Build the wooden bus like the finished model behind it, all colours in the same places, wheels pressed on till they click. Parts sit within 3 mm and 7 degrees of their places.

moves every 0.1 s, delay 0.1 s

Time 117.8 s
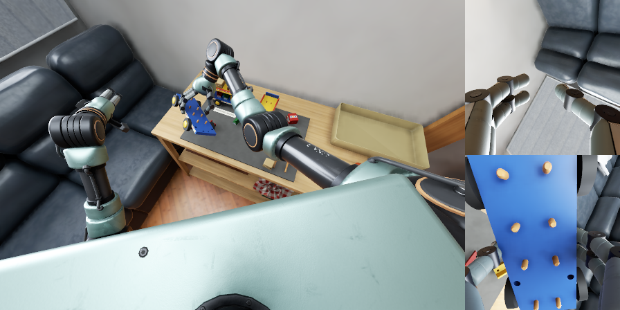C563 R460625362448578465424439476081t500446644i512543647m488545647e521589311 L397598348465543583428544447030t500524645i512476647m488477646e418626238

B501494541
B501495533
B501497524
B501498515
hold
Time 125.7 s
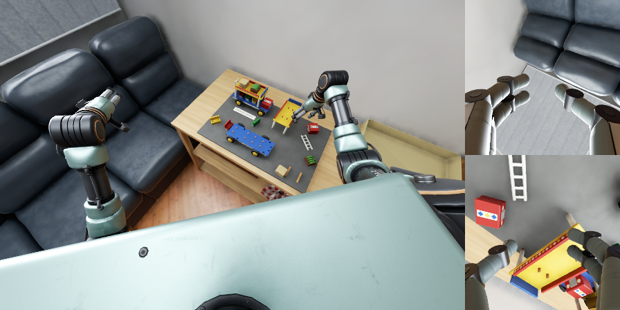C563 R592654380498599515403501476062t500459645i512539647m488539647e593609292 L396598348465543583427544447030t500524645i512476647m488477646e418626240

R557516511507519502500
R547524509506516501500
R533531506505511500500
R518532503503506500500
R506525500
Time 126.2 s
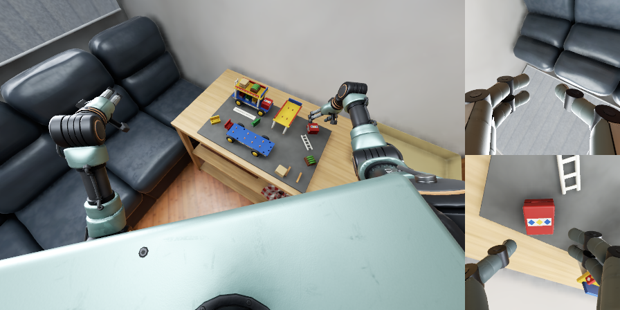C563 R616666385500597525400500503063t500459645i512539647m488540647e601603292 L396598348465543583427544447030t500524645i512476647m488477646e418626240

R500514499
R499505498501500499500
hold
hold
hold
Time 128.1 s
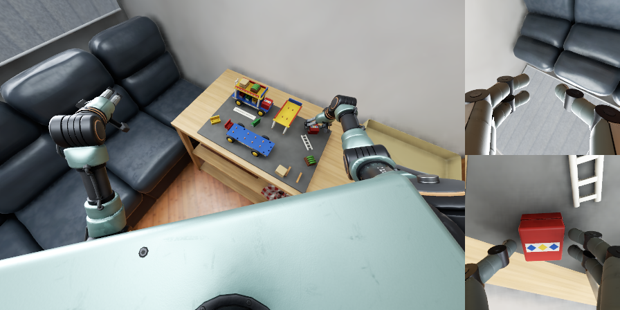C563 R616680385501597526400500504062t500460645i512539647m488539647e596605294 L396598348465543583428544447030t500524645i512476647m488477646e418626240

R500500499t500505500i500495500m500495500
Rt500505500i500495500m500495500
Rt500505500i500494500m500495500
Rt500505500i500494500m500495500
Rt500499500i500499500m500498500
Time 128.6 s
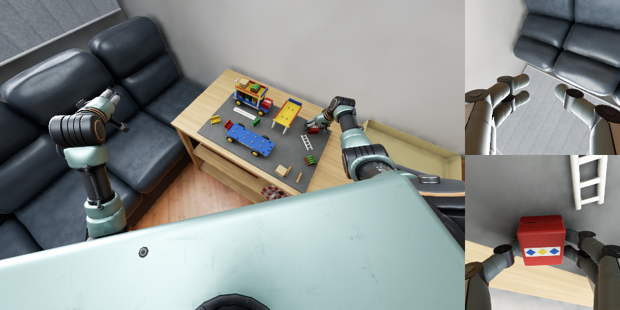C563 R616681385501597526400500504047t500467646i512531647m488532647e596605295 L396598348465543583428544447030t500524645i512476647m488477646e418626240

Rt500515496i500489497m500489497
Rt500530489i500477493m500478493
Rt500541481i500469488m500469489
hold
R499493499i500468488m500469489
R499486499
R500473499
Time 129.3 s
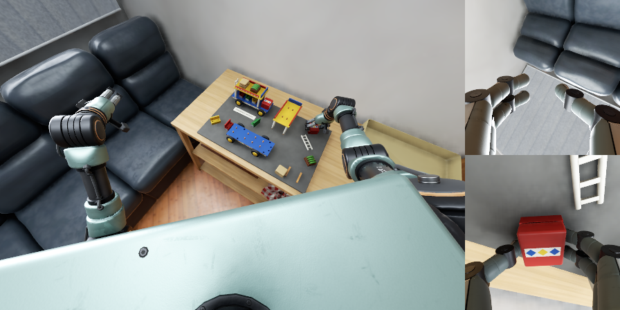C563 R616681385501597526400500504043t500470644i512530646m488530646e596605294 L396598348465543583428544447030t500524645i512476647m488477646e418626240

R500461498501501501500
R500448498
R500442498
R500444499
R499453499499500500500
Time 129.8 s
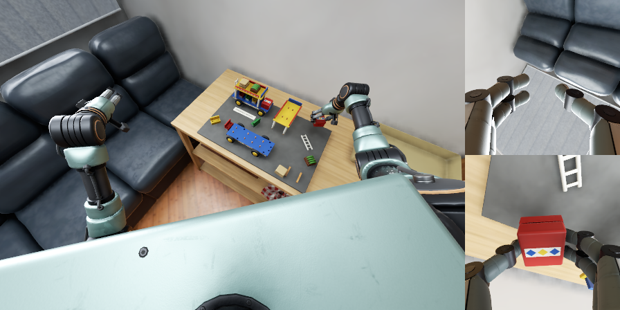C563 R616661385500596527400499505043t500470644i512530646m488530646e604603290 L396598348465543583427544447030t500524645i512476647m488477646e418626240

R499468499499499500500
R500478500
R499489499
hold
hold
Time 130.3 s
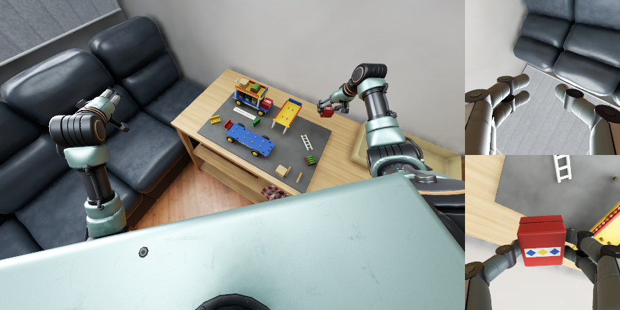C563 R616645385500597526400499504043t500470644i512530646m488530646e608598291 L396598348465543583428544447030t500524645i512476647m488477646e418626240

R500499499
B501501500
B505505500
B513513500
B524523500
B533532500
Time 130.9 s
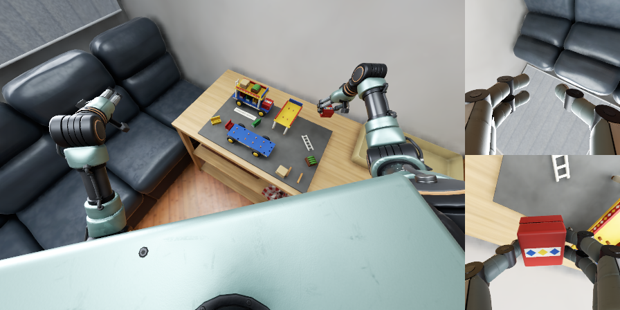C563 R616646385500597526400499504043t500470644i512530646m488530646e606598292 L396597348465542583427544447030t500524645i512476647m488477646e416626241

B540540501
R497499501499500499500 B545545501
B547546501
B547545500
B544543500
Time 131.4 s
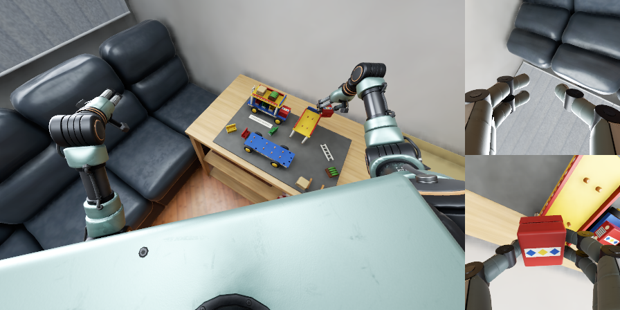C563 R616645385501597525400500504043t500470644i512530646m488530646e607598291 L396599348465543583428544447030t500524645i512476647m488477646e418626240

B538538500
B532532501
R501498497501500500500 B523523501
R501498497 B513513500
hold
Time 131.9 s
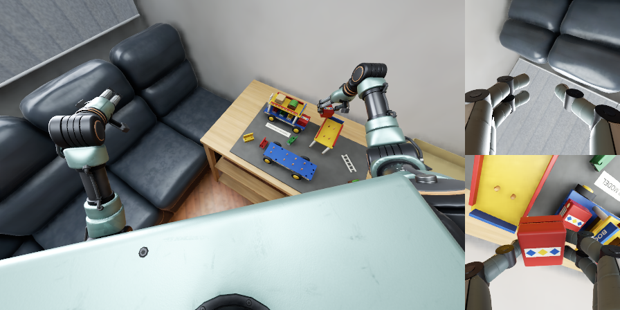C563 R617645384501597525400500504043t500470644i512530646m488530646e609598290 L397599347465543583428544447030t500524645i512476647m488477646e419626239

hold
hold
hold
hold
hold
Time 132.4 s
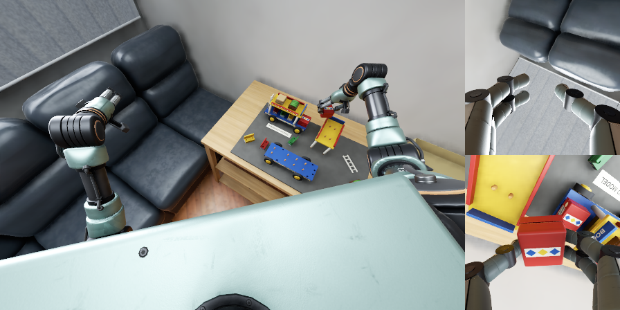C563 R616646385501597526400500504043t500470644i512530646m488530646e607598291 L396598348465543583427544447030t500524645i512476647m488477646e417626241

hold
hold
hold
hold
R494499496
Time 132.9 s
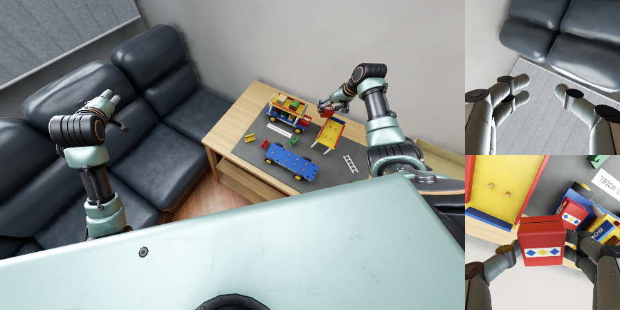C563 R616645385501597526400500504043t500470644i512530646m488530646e607598291 L396598348465543583427544447030t500524645i512476647m488477646e418626240

R486501491499501499500
R474503483497502498500
R463504476496503497500
R453506470497505497500
R447508466498507497500
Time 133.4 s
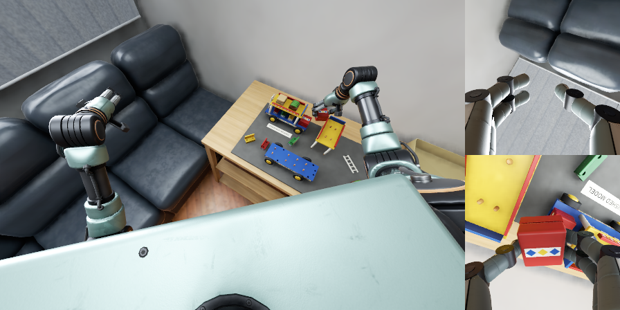C563 R607647379504597522400502506043t500470644i512530646m488530646e606602287 L396598348465543583427544447030t500524645i512476647m488477646e418626240

R444510464499509498500
R444510464500511499500
R445511464501513500500
R446512465502515500500
R448513466503516501500
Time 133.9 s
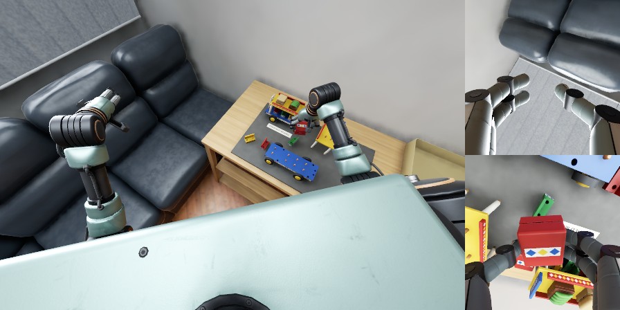C563 R580652361511597521403506524043t500470644i512530646m488530646e595617276 L396598348465543583428544447030t500524645i512476647m488477646e418626240

R448514466503518502500
R455515470503518502500
R464516476503515502500
R477516484502510501500
R489513492501505501500
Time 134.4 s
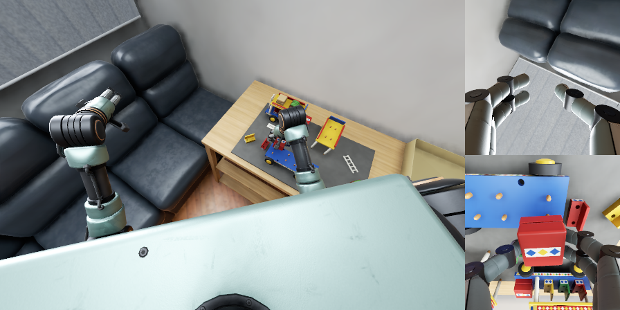C563 R556660346515596522414501551043t500470644i512530646m488530646e567630261 L396598348465543583428544447030t500524645i512476647m488477646e418626240

R497508497
hold
hold
hold
hold
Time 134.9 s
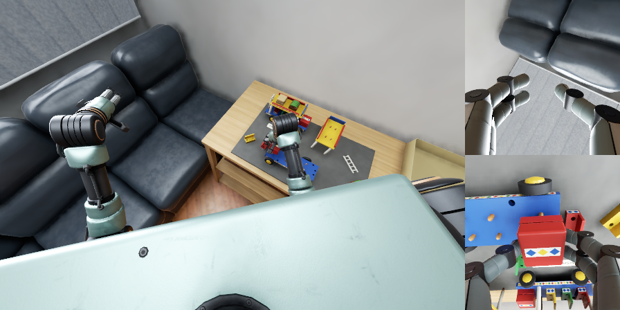C563 R553664344515596522416500555043t500470644i512530646m488530646e562631257 L396598348465543583428544447030t500524645i512476647m488477646e418626240

hold
hold
R502499500
hold
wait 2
R500502499
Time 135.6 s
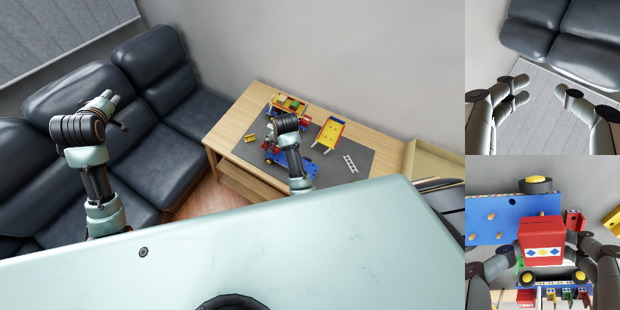C563 R554664345515596522416500555043t500470644i512530646m488530646e563631257 L396598348465543583428544447030t500524645i512476647m488477646e418626240

R500505498
R500508498501500501500
R500508498t500538483m500468488
R501509499
R500508499
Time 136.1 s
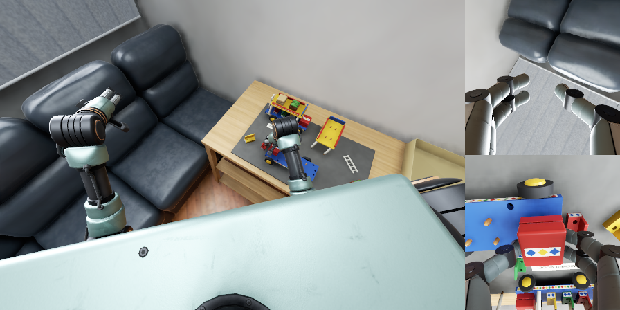C563 R554668344514596523416499555043t500470644i512530646m488530646e563631256 L396598348465543583428544447030t500524645i512476647m488477646e418626240

R500507499
R500505499
R501503499
R500501499
R500500499
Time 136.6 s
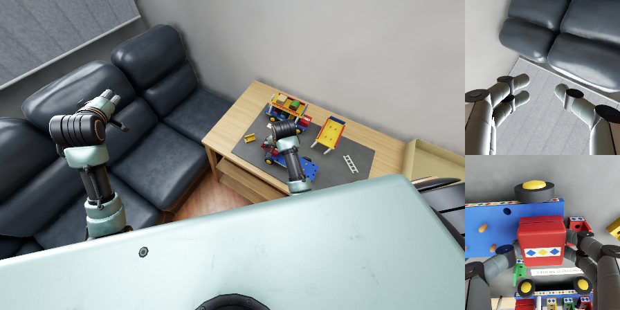C563 R554671344514596523416499555043t500470644i512530646m488530646e563631255 L396598348465543583428544447030t500524645i512476647m488477646e418626240

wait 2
Rt500520494i500483496m500483496
Rt500499500i500499500m500499500
Rt500499500i500501500m500501500
Rt500498500i500503500m500503500
R501500499t500498500i500503500m500503500
Rt500495500i500506500m500506500
Rt500495501m500505500
